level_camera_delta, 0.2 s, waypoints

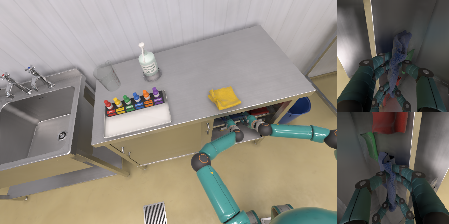R 329 1069 551, -24 63 74, 11 77 -63, 1, tips 0 -12 146, 12 4 146, -12 9 148. L 224 1069 533, -2 64 77, -12 -76 63, 6, tips 0 17 145, 12 -6 147, -12 -5 147. Base. Camera 1665, -15 85 51, 98 18 0

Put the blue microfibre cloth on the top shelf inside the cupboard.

R502506494497500499499t500528485i500481490m500477488 L502506493497499499494t500472486i500522488m500523488 B500500500
